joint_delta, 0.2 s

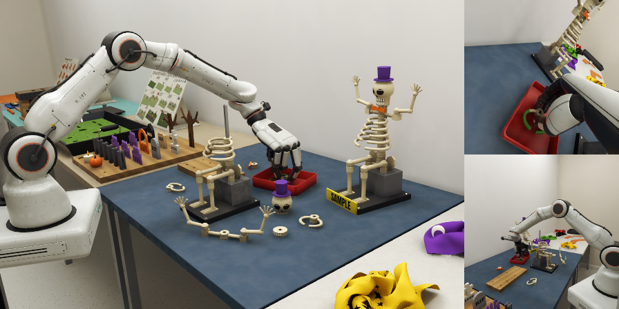R joints -24 46 76 -62 65 79, 759 184 30, 0 -1 -100, 67 -74 0, 15, tips 21 49 176, 33 85 177, 9 85 178, -15 61 80, -31 59 72. Torso joints 442. Camera 414 -1126 542, 13 94 -30, 98 -16 -7

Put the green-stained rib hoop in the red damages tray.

R500501500500499501485t501510498i499495498m500495498r500500500l501500500
